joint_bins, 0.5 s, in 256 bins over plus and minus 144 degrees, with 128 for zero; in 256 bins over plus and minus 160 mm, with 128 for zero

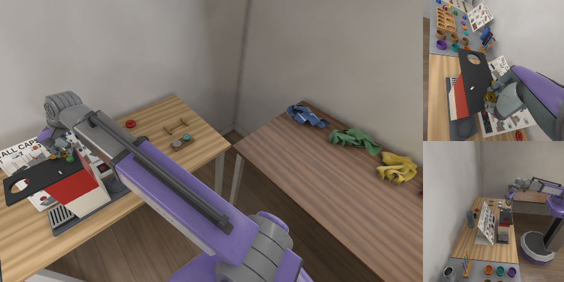R joints -22 104 113 17 -71 -28, 644 315 355, 0 0 -100, 65 76 0, 18, tips 14 28 122, 24 61 123, 5 61 123, -8 29 64, -17 31 56. Torso joints 717. Base. Camera 22 129 894, 55 -36 -75, -55 -84 0

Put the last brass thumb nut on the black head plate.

125 126 129 129 129 126 9 129 126 129 128 128 128 128 128 128 128 128 128 128 128 128 128 128 128 128
